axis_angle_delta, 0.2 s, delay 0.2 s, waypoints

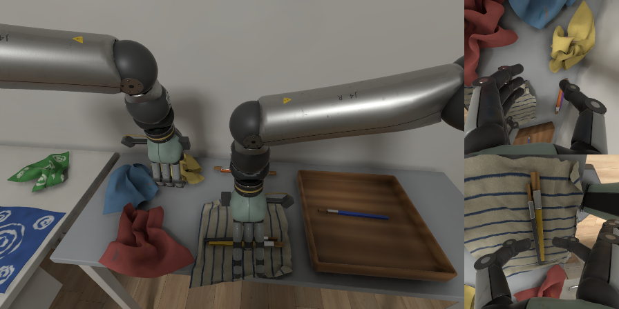R 427 -1 46, -16 -2 -99, -98 -8 16, 31, tips 0 -25 129, 23 99 132, 0 23 130, -23 103 129. L 552 191 133, 26 1 -97, 97 -2 26, 60, tips 0 40 145, 23 -38 147, 0 -38 147, -23 -38 147. Base. Camera 139 9 551, 75 7 -65, 9 -100 0

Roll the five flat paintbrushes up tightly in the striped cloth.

right position: 0.0 -0.1 0.0; rotation: 0.31 0.05 -0.95 0.2; gripper: 3.0; thumb: 0.0 0.0 0.0; index: 0.0 0.3 -0.3; middle: 0.0 -0.1 0.1; ring: 0.0 -0.1 0.0
left position: 0.0 0.0 0.0; rotation: -0.46 0.89 0.04 0.2; gripper: 6.0; thumb: 0.0 0.0 0.0; index: 0.0 0.0 0.0; middle: 0.0 0.0 0.0; ring: 0.0 0.0 0.0
base: 0.0 0.0 0.0
